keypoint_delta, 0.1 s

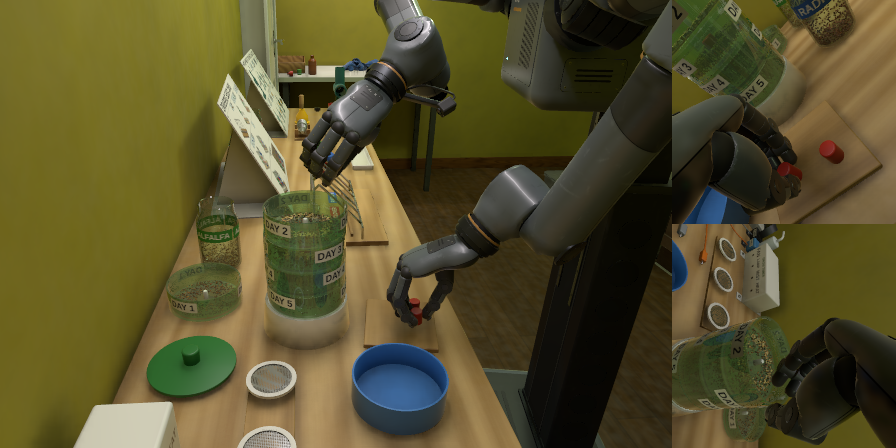R -6 239 685, -46 87 15, -47 -9 -88, 17, tips 17 29 123, 25 63 125, 6 63 124, -14 63 121. L 128 429 606, -6 100 -5, 99 5 -10, 10, tips 17 -34 123, 25 -60 124, 6 -61 124, -13 -56 121. Base. Camera 1273, 0 43 90, 100 -1 0

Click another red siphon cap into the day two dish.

R493488541510503506500501498t500497500i501503500m500503500r499503500 L492464493490499502509500499t501491497i499506498m500503499r500500500 B500500500
